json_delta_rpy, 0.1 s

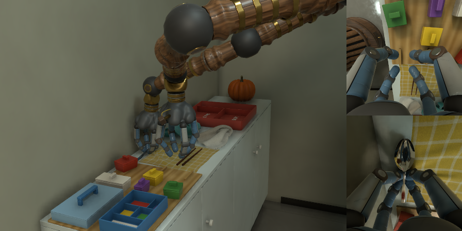R 840 14 778, 14 0 -99, -71 70 -10, 5, tips 0 -12 178, 11 1 177, 2 12 177, -13 -2 178. L 596 222 888, 0 0 -100, 71 71 0, 39, tips 0 30 179, 30 0 178, 0 -29 179, -30 0 179. Base. Camera 59 1326 1391, 43 -86 -29, -90 -44 -4

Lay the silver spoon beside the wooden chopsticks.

{"right": {"position": {"x": -0.2, "y": -0.1, "z": 3.6}, "grip": 0.00}}
